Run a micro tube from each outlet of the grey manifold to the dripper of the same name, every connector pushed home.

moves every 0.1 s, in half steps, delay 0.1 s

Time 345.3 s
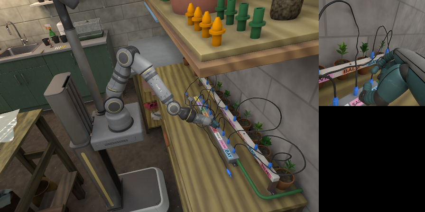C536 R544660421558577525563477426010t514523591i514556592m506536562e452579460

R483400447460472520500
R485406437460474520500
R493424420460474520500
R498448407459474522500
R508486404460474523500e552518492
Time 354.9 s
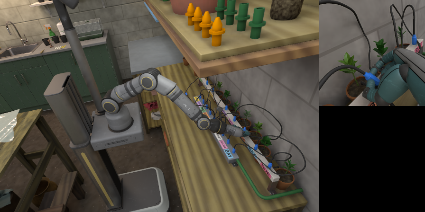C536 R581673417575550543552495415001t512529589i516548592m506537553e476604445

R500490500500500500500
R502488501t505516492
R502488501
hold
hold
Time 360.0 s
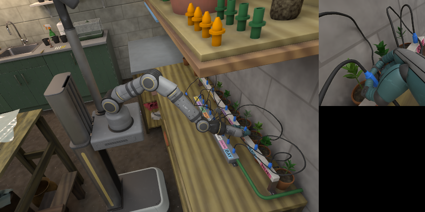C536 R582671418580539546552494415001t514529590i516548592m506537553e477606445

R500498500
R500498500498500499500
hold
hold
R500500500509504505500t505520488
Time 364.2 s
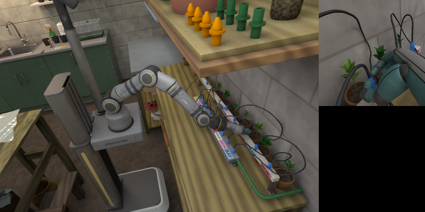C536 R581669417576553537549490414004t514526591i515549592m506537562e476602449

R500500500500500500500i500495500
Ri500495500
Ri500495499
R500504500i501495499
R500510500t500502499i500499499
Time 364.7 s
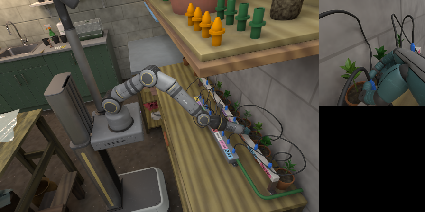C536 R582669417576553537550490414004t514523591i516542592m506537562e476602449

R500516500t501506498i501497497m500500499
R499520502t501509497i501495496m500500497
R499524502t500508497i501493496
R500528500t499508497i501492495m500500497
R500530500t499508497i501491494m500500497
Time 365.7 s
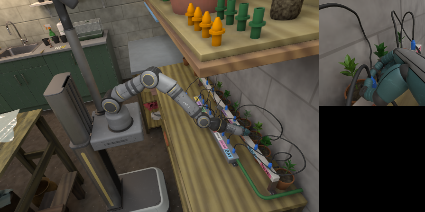C536 R582672417577552537550489414000t516528589i517542590m506537556e477604449

hold
hold
R498506499t499506499i501492496
R498494496t499502500i500500499m500500503
R498490496t498497502i499510501m500500507
R498490496t498495502i498513501m500500508
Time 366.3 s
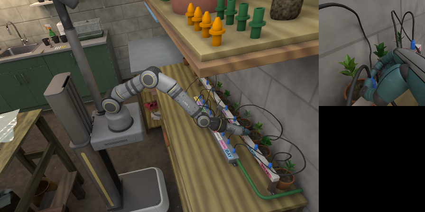C536 R581672417576553537550490414000t516527589i516544591m506537555e477604449

R496492495t498495502i498513501
R491496492t499497500i498506500
R478494486e493488500
R466486479499500502500i500499500
R445470471495500509500t500501500
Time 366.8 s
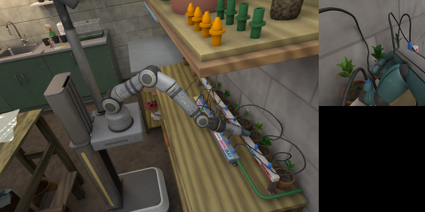C536 R579670416576553537550489414012t514522590i514556592m506537562e476602448

R434456466490500517500
R444460473491500515500
hold
R487492494497500505500
hold
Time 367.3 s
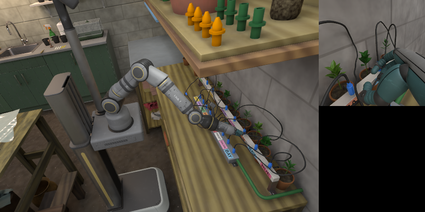C536 R569664411572560535550489414010t514523590i514556592m506537562e469593448

hold
hold
R501498503
R505496515500496500500
R510494541499488502500e500498519
R515490575496480502500e499496532
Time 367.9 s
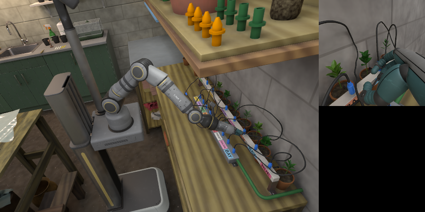C536 R569664412571561535551489415010t514523590i514556592m506537562e468592448

R518484612493470503500e498492548
R518480650493462503500e493488561
R513476682492454505500e487486572
R502476710491446506500e479486581
R487474731489442507500e470484587
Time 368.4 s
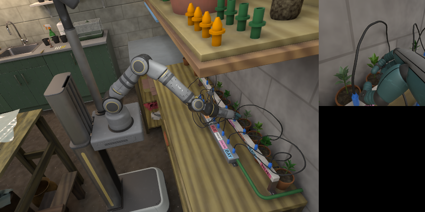C536 R573661439560565548570487430010t514523590i514556592m506537562e467591457

R469472746488438509500e459482590
R447472751487436510500e448480588
R425472748487434513500e440480583
R407474739485436512500e432480576
R392476722484438514500e426482567
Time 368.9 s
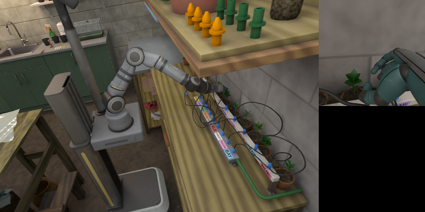C536 R564656488531573561594489467010t514523590i514556592m506537562e459587475

R382478700483442513500e423482556
R378480676483448513500e425484546
R380482649484454511500e428484533
R387486623485460509500e435486526
R398488597488466509500e443488517
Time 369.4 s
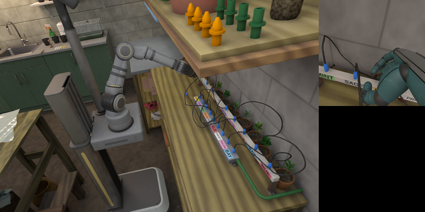C536 R541652526502581559600495504010t514523590i514556592m506537562e445583487

R415490574489474507500e453492511
R434492554492480505500e464494506
R456494534493486503500
R477496519
hold
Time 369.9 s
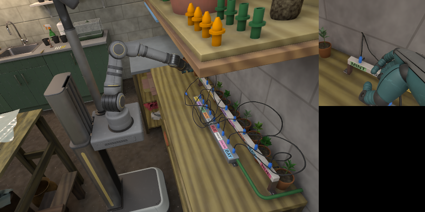C536 R525650539490585552598500519010t514523590i514556592m506537562e436582489

hold
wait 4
R500500496
hold
hold
hold
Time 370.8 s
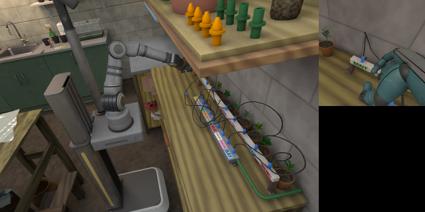C536 R525650540489585552598500520010t514523590i514556592m506537562e435582489

R504544498
R504588498
R504626498
R502640497e541552551
R500642496e541564560
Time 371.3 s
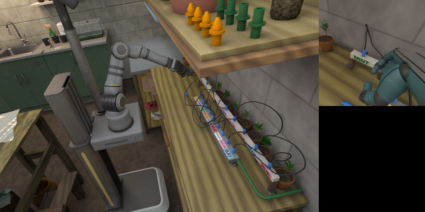C536 R525661540489585552598500521010t514523590i514556592m506537562e439584492

R499634497e538570561
R502616497e531568552
R502594497
R502560497
hold
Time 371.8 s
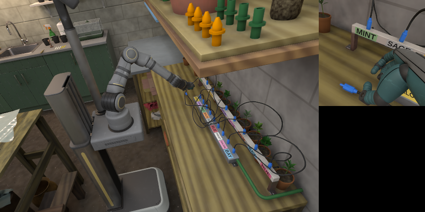C536 R525686540489585552598500521010t514523590i514556592m506537562e446597503

R501510498
hold
hold
hold
R494510517500498500500
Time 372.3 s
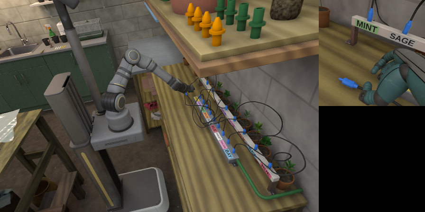C536 R525690539489585552598500520010t514523590i514556592m506537562e447600504

R491524534
R486540545500496500500
R487548544500496500500
R493546531
R497540517e502536520
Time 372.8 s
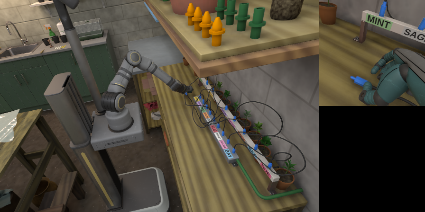C536 R523697546488585551597500522010t514523590i514556592m506537562e447604507

R500526504
R500514500
hold
hold
hold
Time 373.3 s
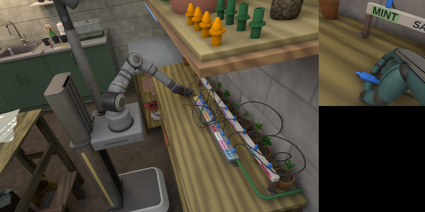C536 R523701548488585551597500523010t514523590i514556592m506537562e448608509

hold
Ri500498500
R501498498498500499500t501504500i501495500
Ri501495500
Rt501504500i501495500
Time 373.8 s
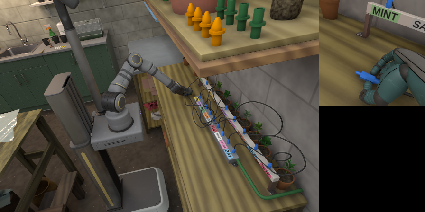C536 R523701548488585551597500523007t514525591i515553592m506537562e448609510

Ri500495500
R501500498t500498500i500497500
Rt500504497i501493496m500500499
R501496498t501513493i503487491m500500497
R501480498498498499500t502519489i504484488
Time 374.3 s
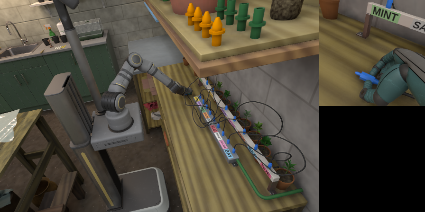C536 R523701548488585551597500523003t515526590i515548591m506537562e447608510

R498458496496496495500m500500497
R491432488488490485500t503520489i504483488m500500497
R481414477480484479500e449436480
R469406462473480472500i504482488m500500497
R459406452470478468500
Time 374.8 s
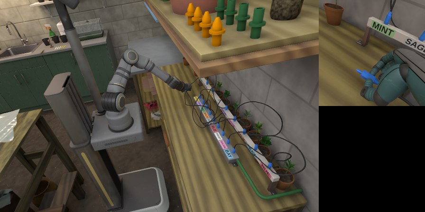C536 R522691546493590544596494529001t515528590i515548591m506537557e443602507

R451412442469478467500
R448416435469478467500m500500498
R451420430469478467500e422432436
R454422425469476467500e427438427
R466426418469476467500m500501498e435444422
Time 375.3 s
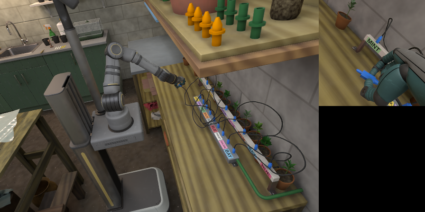C536 R513673534510597523587480546001t515528590i515548592m506537554e428586498

R478430414468476468500e446452420
R494436407468478468500
R508442404468478468500
R520448402469478467500
R531452404469478467500
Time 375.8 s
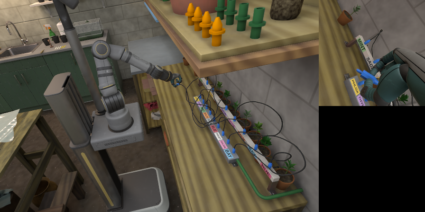C536 R510660516529595505573474564002t515528590i515548592m506538552e416577484

R547458409469478467500
R563468417469478467500
R582482431469478467500e554508526
R595496445470478465500e577516538
R606508462468478464500e590532555
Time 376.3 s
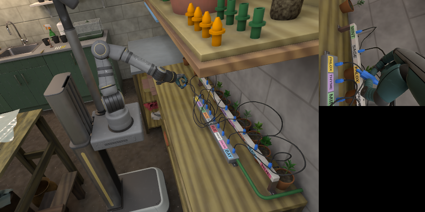C536 R521653499550586492555475579002t515528590i515548592m506538552e417578485

R608518473468478464500t502520488i504481486e596550569
R610526478469478467500e600568573
R610534481469478467500
R609538483469478467500
R609544483470476465500
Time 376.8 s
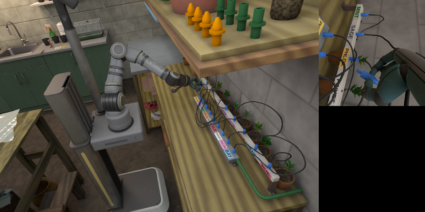C536 R544656493571569484537484591002t515528590i516548592m506538552e436587498

R607546483470476465500
R603548486470478468500e593600520
R590546487475482473500
R573540491480486479500
R548526494488490485500
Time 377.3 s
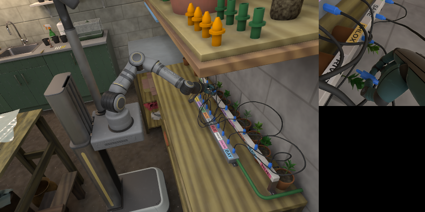C536 R564664490586549483521497598002t515528590i516548592m506538552e455606503

hold
R511504497
R504500498
hold
hold
R501508498500500496500
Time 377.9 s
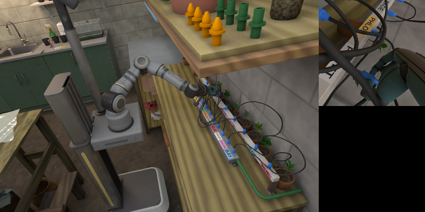C536 R569667490589544484518500598002t515528590i516548592m506538552e460612503

R502516497500500493500
R500520496
R500518496
R500516496
R499516497
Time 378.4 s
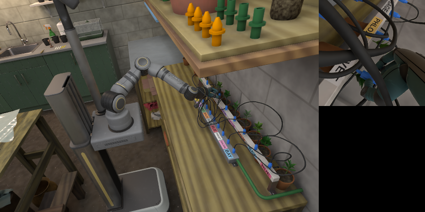C536 R569669489590541484518500598002t515528590i516548592m506538552e461614503

R500520500
R498522499
R498518499
hold
hold
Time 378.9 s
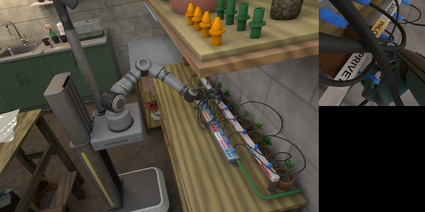C536 R569672490590540484517500598002t513529590i516548592m506538552e462616504

hold
hold
R503512495504502505500t505522486i505478483
R504516493508502510500t505524484i505476481
R505518491510500511500t506524483i506476480
R505522491509500512500
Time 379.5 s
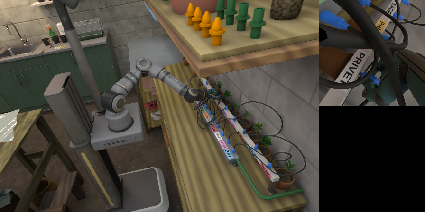C536 R569673489589542485518498598001t512529590i515548592m506538552e462616503

R504524493506500509500
R504528493506500506500
R503528495
R504526493
hold
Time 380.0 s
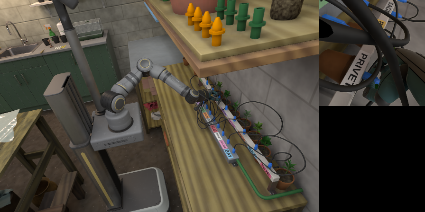C536 R569674489588547487518493598001t512530590i515548592m506538552e464616501

hold
hold
R502510497t507522486i506477482m500500501
R501500498t505513494i503486491m500499504
Rt503500500i500500498m500499507
R501500498t503494501i499507499m499499509
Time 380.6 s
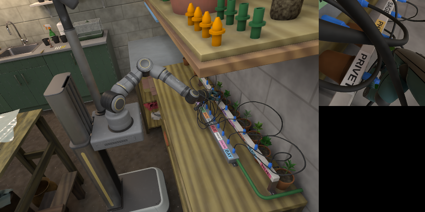C536 R569674489587547487518493598001t512529590i515549592m506537555e464615501

R498500499t502493501i499508499e496504507
R492500502t502493501i499507500m500499503
R476494504t501497500i500503500m500500501
R459486505502500501500i500500501
R439470505503500511500t500501500
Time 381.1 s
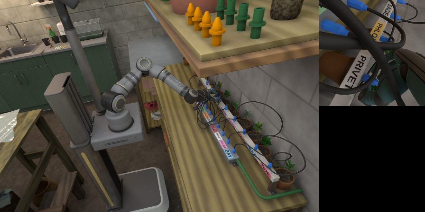C536 R567674489587547487518493598012t515522591i514557591m505536562e463615502

R420456500505500519500i500499500
R401458481503500518500e433426501
R386468460502500513500e432432500
R375478444e434442497
R371480435e437444492
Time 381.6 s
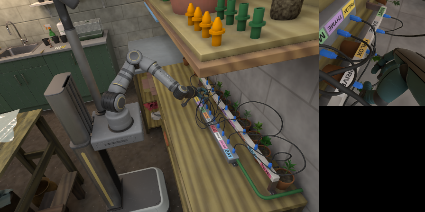C536 R549667487583555488519493598010t515523591i514556591m505536562e452603504

R376476431e440448487
R385472432e445452483
R401472439e454460483
R423476450e462470486
R450484467e477482491
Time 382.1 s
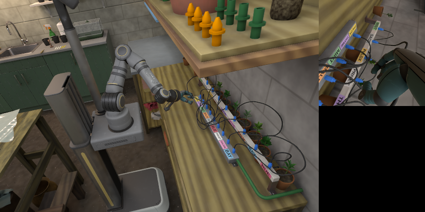C536 R525662475582555488519493598010t515523591i514556591m505536562e440593502

Re489492495
hold
hold
hold
B499500500
B491500500
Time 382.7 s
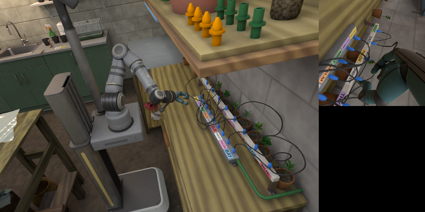C536 R521661472582556488519493598010t515523591i514556591m505536562e437591501

B476500500
B461500500
B451500500
B450500501
B455500501
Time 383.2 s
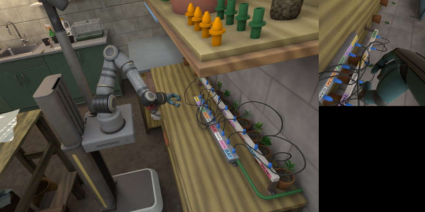C536 R506661470582556488519493598010t515523591i514556591m505536562e422591498

B467501500
B483501500
hold
hold
hold
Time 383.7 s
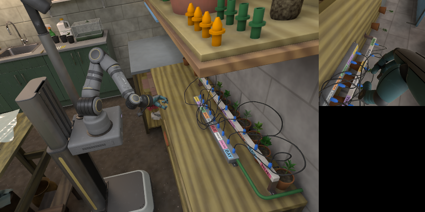C536 R491661468582556488518493598010t515523591i514556591m505536562e408591496

hold
hold
hold
hold
hold
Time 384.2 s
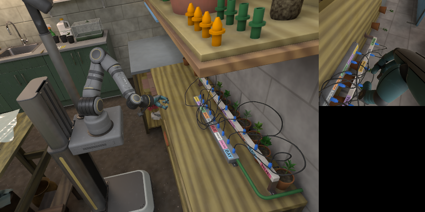C536 R492661468582556488518493598010t515523591i514556591m505536562e408591496

hold
hold
hold
hold
hold
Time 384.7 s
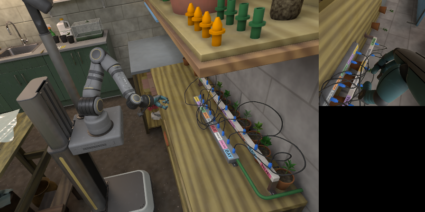C536 R492661468582556488518493598010t515523591i514556591m505536562e408591496

hold
hold
hold
hold
hold
